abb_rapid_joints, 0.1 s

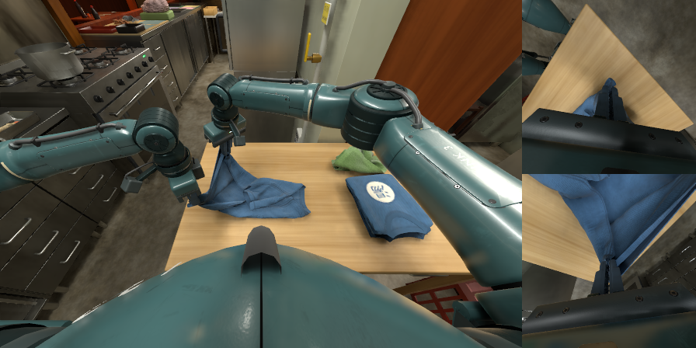R joints 91 -6 -96 59 89 -73 22, 538 114 930, 17 16 -97, -69 72 0, 4. L joints 76 51 -80 126 83 -94 14, 357 174 923, 0 0 -100, 87 50 -1, 3. Torso joints 381. Base. Head 0 49. Camera 108 0 1306, 66 0 -75, 0 -100 0
T_ROB_R: MoveAbsJ [90.7,-5.5,-96.3,59.1,89.0,-72.6,21.6], vmax, fine, tool0;
T_ROB_R: g_MoveTo 4.0;
T_ROB_L: MoveAbsJ [76.4,50.9,-79.9,125.8,83.0,-94.4,13.7], vmax, fine, tool0;
T_ROB_L: g_MoveTo 3.4;
Set_torso [380.9];
Set_base [0.0,0.0,0.0];
Set_head [0.1,48.8];

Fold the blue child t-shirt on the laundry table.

T_ROB_R: MoveAbsJ [90.2,-6.0,-96.4,59.2,88.1,-71.2,20.8], vmax, fine, tool0;
T_ROB_R: g_MoveTo 2.5;
T_ROB_L: MoveAbsJ [75.9,52.0,-80.2,126.5,82.5,-93.9,11.7], vmax, fine, tool0;
T_ROB_L: g_MoveTo 1.4;
Set_base [0.0,-0.3,0.0];
